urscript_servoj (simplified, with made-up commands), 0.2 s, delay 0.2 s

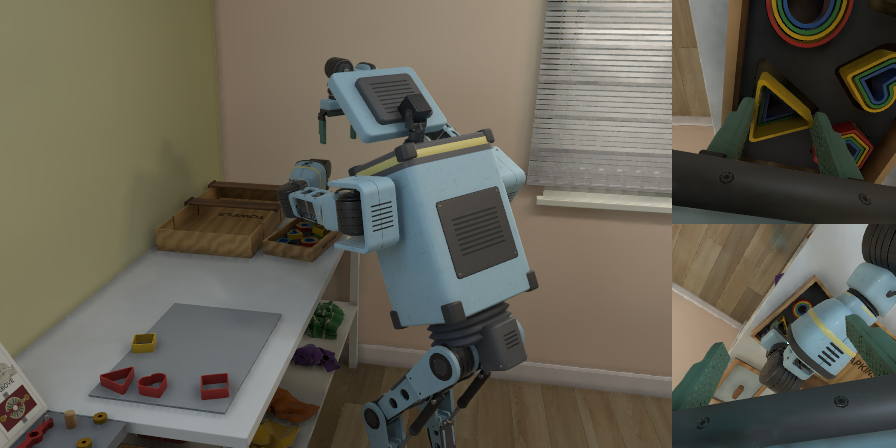R joints 146 3 -71 73 -67 116 -100, 431 20 411, 0 0 -100, 0 100 0, 110. L joints 107 -2 -79 55 75 -94 -5, 590 -23 58, 0 0 -100, 87 49 0, 54. Torso joints 398. Base. Camera -1098 1235 841, 74 -58 -35, -62 -79 1
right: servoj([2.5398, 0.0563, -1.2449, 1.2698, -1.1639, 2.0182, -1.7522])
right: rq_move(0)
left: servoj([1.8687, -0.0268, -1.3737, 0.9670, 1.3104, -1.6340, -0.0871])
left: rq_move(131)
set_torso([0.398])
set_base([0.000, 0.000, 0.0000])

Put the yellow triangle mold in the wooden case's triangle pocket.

left: servoj([1.8422, -0.0301, -1.3810, 0.9556, 1.2920, -1.6097, -0.0946])
left: rq_move(143)
